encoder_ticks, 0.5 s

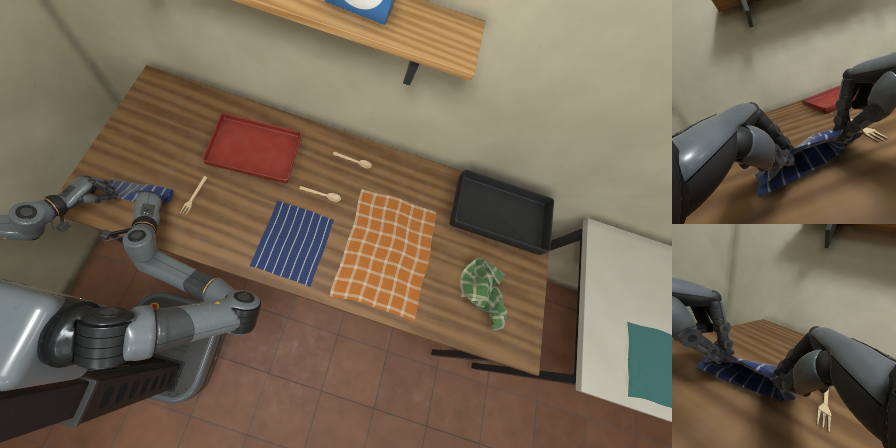R joints 26 53 -75 126 -27 -54 109, 455 5 82, 31 44 -84, 93 5 37, 0, tips 16 40 124, 24 50 125, 6 48 125, -14 43 56. L joints 19 78 -70 130 -39 -40 128, 452 114 84, 35 -41 -84, -92 2 -40, 0, tips 16 -38 125, 24 -50 125, 6 -48 125, -14 -43 56. Torso joints 707. Base. Camera 160 -585 1146, 35 -2 -94, 24 -96 11
2340,2646,1195,3482,1739,1435,3288,0,16,40,124,24,50,125,6,48,125,-14,43,56,2265,2930,1248,3531,1605,1593,3499,0,16,-38,125,24,-50,125,6,-48,125,-14,-43,56,707,0,0,2048

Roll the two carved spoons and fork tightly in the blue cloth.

2283,2624,1179,3427,1571,1448,3345,0,18,59,118,23,41,121,6,40,121,-13,43,56,2200,2876,1253,3471,1430,1564,3557,0,19,-61,117,23,-40,121,6,-40,120,-13,-43,56,707,0,0,2048
